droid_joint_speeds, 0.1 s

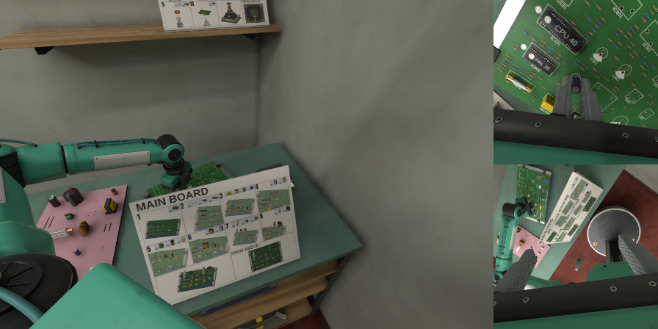R joints 146 5 -95 61 -38 103 -111, 459 76 1499, 8 18 -98, -4 -98 -19, 110. L joints 67 77 -86 101 81 -73 119, 504 500 841, 0 0 -100, 100 6 0, 11. Torso joints 644. Base. Camera 130 41 1444, 68 35 -65, 45 -89 0

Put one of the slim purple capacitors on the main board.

[0.02, -0.04, 0.01, -0.13, 0.01, 0.08, -0.04, 0.00, 0.58, -0.01, -0.69, -0.03, 0.11, 0.15, 0.01, 1.00, -0.030, 0.000, 0.000, 0.00]
